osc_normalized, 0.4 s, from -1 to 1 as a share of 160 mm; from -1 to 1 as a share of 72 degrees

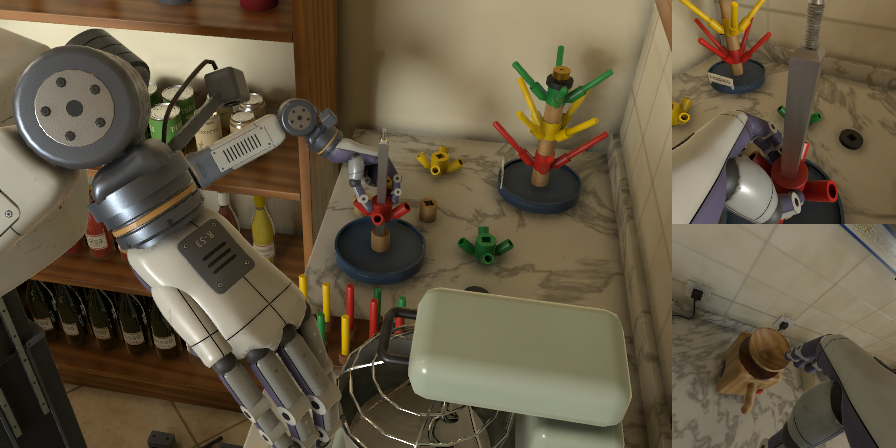R 619 -86 555, 0 0 -100, 100 0 0, 96, tips 15 -12 123, 21 106 124, 4 106 125, -13 107 122, -28 104 102. L 286 612 132, 56 -29 -78, -47 -88 0, 34, tips 14 -23 124, 23 -72 125, 6 -71 125, -10 -43 56, -22 -42 51. Base. Camera 859 -326 969, -45 63 -63, 82 58 -1

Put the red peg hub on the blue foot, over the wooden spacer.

[0.000, 0.000, 0.000, 0.000, 0.000, 0.000, -1.00, 0.000, 0.000, 0.000, 0.000, 0.000, 0.000, 0.000, 0.000, 0.000, 0.000, 0.000, 0.000, 0.000, 0.000, 0.000, -0.004, -0.004, -0.184, 0.000, 0.000, 0.000, 0.61, 0.000, 0.000, 0.000, 0.000, 0.000, 0.000, 0.000, 0.000, 0.000, 0.000, 0.000, 0.000, 0.000, 0.000, 0.000, 0.000, 0.000, 0.000]
